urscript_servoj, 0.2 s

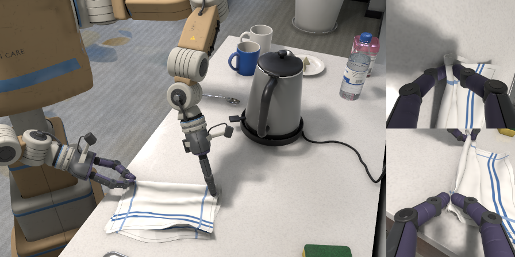R joints 89 -15 -132 82 10 -28 -172, 394 224 937, 37 82 -44, 93 -32 18, 0, tips 0 -9 147, 0 7 148. L joints 107 59 -122 107 -48 -25 -63, 502 403 942, 57 6 -82, 80 -28 53, 0, tips 0 9 147, 0 -7 148. Torso joints 522. Camera 1088 138 1690, -71 26 -65, 36 93 -2
servoj([1.5555, -0.2669, -2.3079, 1.4272, 0.1753, -0.4847, -2.9995]) # right
rq_move(255) # right
set_thumb([0.000, -0.009, 0.147]) # right
set_index([0.000, 0.007, 0.148]) # right
servoj([1.8722, 1.0223, -2.1342, 1.8694, -0.8378, -0.4307, -1.0985]) # left
rq_move(255) # left
set_thumb([0.000, 0.009, 0.147]) # left
set_index([0.000, -0.007, 0.148]) # left
set_torso([0.522])

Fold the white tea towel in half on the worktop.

set_thumb([0.000, -0.007, 0.144]) # right
set_index([0.000, 0.003, 0.143]) # right
set_thumb([0.000, 0.007, 0.144]) # left
set_index([0.000, -0.003, 0.144]) # left
